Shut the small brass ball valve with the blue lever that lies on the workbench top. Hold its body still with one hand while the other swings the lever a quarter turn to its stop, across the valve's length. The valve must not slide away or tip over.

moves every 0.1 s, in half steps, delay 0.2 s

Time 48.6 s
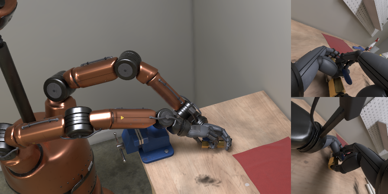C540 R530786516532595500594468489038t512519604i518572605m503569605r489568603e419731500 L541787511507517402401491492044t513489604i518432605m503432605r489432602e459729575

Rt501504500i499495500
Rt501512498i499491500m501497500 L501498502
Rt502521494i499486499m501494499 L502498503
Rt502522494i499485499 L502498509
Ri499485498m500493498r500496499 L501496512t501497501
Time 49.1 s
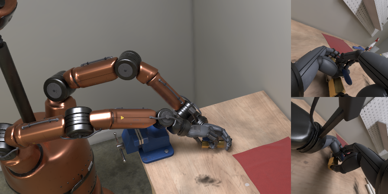C540 R530786516532595500594468489039t512519604i518572605m503569605r490568603e419731500 L541787511507517402401491492044t513489604i518432605m503432605r489432602e459729575

Rt501517496m500495499 L502496516
Rt501513497i498488499 L502496519t500497500
Rt500510498i498489500m501497500 L500494520t500496500
Rt499508499i498490500m501499500 L500492520
Rt497506499i498491500m501500500
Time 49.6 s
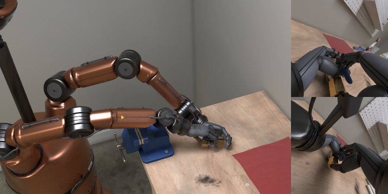C540 R530786518532595501594468490035t514522604i520572605m503566605r490567602e419731501 L542787514507517402401491491045t513490605i518432605m503432605r489432602e459728576

Rt497505499 Lt500496499
hold
Rt496508499i497488499
Rt497512498i497486499m500499500 Lt500499499i500497500m500497500r500497500
R502500486t497513497 L500496510t500500499
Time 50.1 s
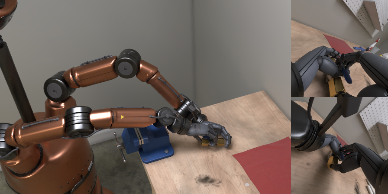C540 R530785518533595501594468490036t515521604i520572606m504566605r490567602e419731501 L541787514507517402401491491044t512489605i518432605m503432605r489432602e459728576

R503502485t497512497i497489499 L499496506t500503499i500495500m500495500r500495500
R503502485t497512497 L498496501t500504499i500497500
R506502485 L496496498t501507500i500496500m500496500r500496500
R509502488 L493498498t501509500i500497500m500497500r500497500
R507502489 L492498499t501511500i500497500r500497500
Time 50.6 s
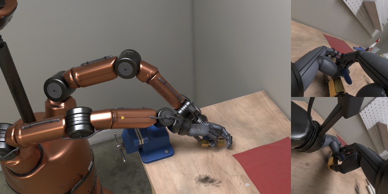C540 R531785517532595500594468490036t513519604i518570605m503565605r490567602e420733501 L542787513507517402401491491048t512488604i518427605m503427605r489427602e459729576

R507500492t499516497r500499500 L492498499t501516499i500496500m500496500r500496500
R508500491t499519496i499491499 L492498499t501518498
Ri500492499 Lt501520497
R505500494499502498500t502520496i500492499m500498499 Lt500522497
Lt500523496
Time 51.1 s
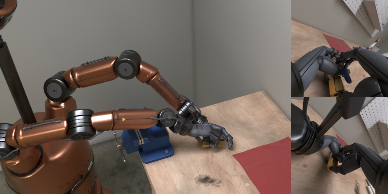C540 R532786517532595500594468489038t512516603i518567605m504565605r490565602e420735501 L542787513507517402401491491054t514490605i518422605m503422605r489422602e459729576

R502500499t503517497i499488499m500496499 Lt499515496
Rt502513498 Lt498506498
Rt501511498i499488499 Lt497500499
R499500498500494500500t501510498i499491499 L500500500500504500500t497496501
R499500496500488500500t500509498i499490499m501496499 L502498499500506500500t497494501
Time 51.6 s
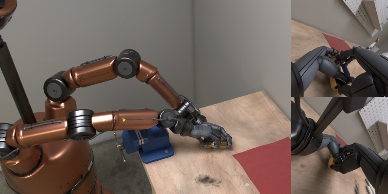C540 R533786516533594500594467489036t513521603i518571605m503567605r490565602e420735501 L540787513507517402401491491076t514511602i518422605m503422605r489422602e459728576

R501500492500482500500i499488499 L504496499500510500500t497493501
R503500490498476501500t500511498i499487499 L505496504498514501500t498493501
R503500490496470501500t500512498i499486499m501495499 L504498505498518501500t498493501
R503500488494468499500t500513498 L504498505500518500500
R503500488493468498500 L502496506500518500500t498497500
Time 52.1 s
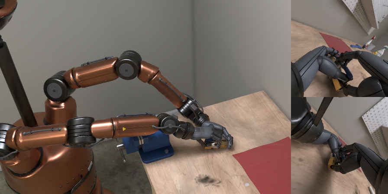C540 R533786515532595504594467508036t513520603i518570605m503567605r490565602e421740494 L541786513496516401401490503067t513502603i518422605m503422605r489422602e460732577

R503500488490468497500 L499498506500520500500t499496500i500501500r500502500
R503500490489468496500 L499500506500520500500t499497501i500502500m500502500
R501500492491472495500t500511498i498488499 L498502507500516500500t500496501i500504500m500505500r500504500
R499500493492478496500 L499500506500512500500t501492501i500504501m500502500
R499502496493486498500 L500500503500510500500t501498500i500503500m500503500
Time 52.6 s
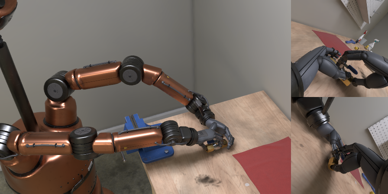C540 R534786512534594507587466537036t512521603i519571605m503567605r490565602e422750493 L541786515479516404403489520060t512496604i518424605m503424605r489424602e462738577

Rm501496499 Lt501491500i500505500m500502500
Ri499487499 Lt500502500i500501500m500501500
R498500501500498500500 Li500499500
hold
hold
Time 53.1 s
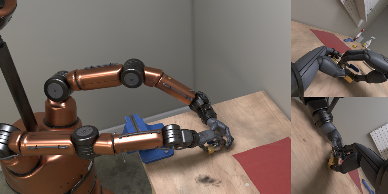C540 R534786511534594507584466543036t512521603i518571605m503567605r490565602e422752496 L541786515474516405404489524052t513492605i518428606m503427605r489426602e462741577

Rt500509498i499490499 L497498500
Rt500503500i499497500m500499500 L496498498
Rt500499500i500501500m500501500r500501500 L498500497
R497502500i500501500 L499502498
R496502498t500496500i500502500m500503500r500504500
